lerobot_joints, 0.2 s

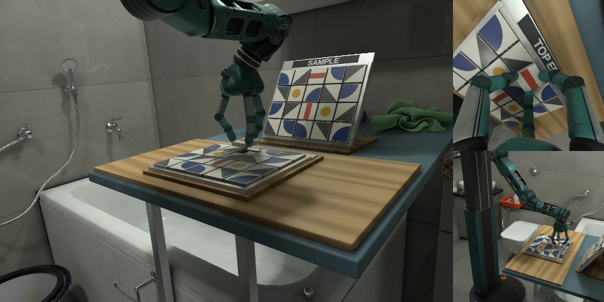R joints 2 36 50 35 -109 61, 530 43 70, -1 0 -100, 52 -85 -1, 42, tips 0 -29 152, 25 14 152, -27 15 153. Torso joints 829. Base. Camera 43 -473 211, 62 75 -24, 75 -65 -8
{"j1.pos": 2.1, "j2.pos": 36.4, "j3.pos": 50.4, "j4.pos": 34.6, "j5.pos": -108.9, "j6.pos": 61.5, "grip.pos": 29, "thumb_x.pos": 0.0, "thumb_y.pos": -28.7, "thumb_z.pos": 152.4, "index_x.pos": 24.6, "index_y.pos": 14.2, "index_z.pos": 151.5, "middle_x.pos": -26.8, "middle_y.pos": 15.5, "middle_z.pos": 153.2, "t1.pos": 829.3, "forward.pos": 0.0, "left.pos": 0.0, "turn_left.pos": 0.0}

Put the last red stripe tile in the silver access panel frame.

{"j1.pos": 3.0, "j2.pos": 38.3, "j3.pos": 46.5, "j4.pos": 31.8, "j5.pos": -110.8, "j6.pos": 54.7, "grip.pos": 19, "thumb_x.pos": 0.0, "thumb_y.pos": -22.3, "thumb_z.pos": 150.1, "index_x.pos": 19.6, "index_y.pos": 11.5, "index_z.pos": 149.8, "middle_x.pos": -17.2, "middle_y.pos": 9.7, "middle_z.pos": 149.6, "t1.pos": 829.3, "forward.pos": 0.0, "left.pos": 0.0, "turn_left.pos": 0.0}
